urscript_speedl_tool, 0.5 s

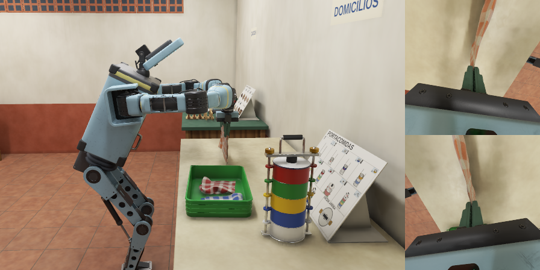R 125 417 1605, -1 100 0, 100 0 7, 2. L 115 415 1826, 0 100 0, -100 0 -6, 2. Base. Camera 580, 0 25 97, 100 0 0

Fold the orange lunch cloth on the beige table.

speedl(in_tool([0.000, -0.014, 0.030, -0.01, 0.00, 0.00]), a=5) # right
rq_move(249) # right
speedl(in_tool([0.001, 0.014, 0.031, 0.03, 0.00, 0.00]), a=5) # left
rq_move(248) # left
set_base([0.000, 0.000, 0.000])
